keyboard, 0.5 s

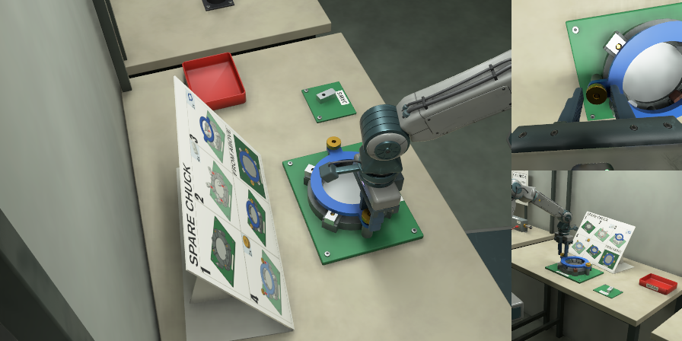R 163 860 598, 0 100 0, -21 0 98, 40. Base. Camera 938, -5 77 64, 100 6 0

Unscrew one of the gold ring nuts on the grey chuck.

> s1 q22 x40
